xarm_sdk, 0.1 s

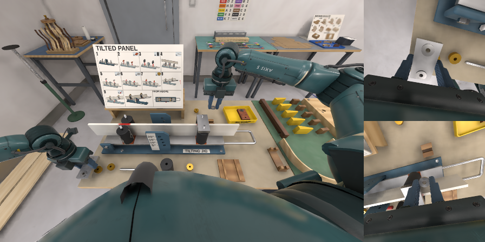R 456 -257 197, 2 0 -100, -29 -96 0, 22. L 390 308 53, 1 0 -100, -26 -97 0, 48. Base. Head -15 49. Camera 105 -20 552, 64 -17 -75, -26 -97 0
right.set_servo_cartesian([455.6, -256.6, 197.2, -179.8, -1.0, -16.9])
right.set_gripper_position(169)
left.set_servo_cartesian([390.3, 308.4, 52.5, -180.0, -0.4, -15.0])
left.set_gripper_position(368)
base.move(0.0, 0.0, 0.0)
head.move(-14.9, 48.7)

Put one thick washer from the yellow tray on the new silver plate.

right.set_servo_cartesian([450.6, -217.0, 202.2, -179.8, -1.0, -15.4])
right.set_gripper_position(102)
left.set_servo_cartesian([390.3, 308.3, 53.1, -180.0, -0.5, -15.0])
left.set_gripper_position(233)
base.move(0.1, 0.0, 0.0)
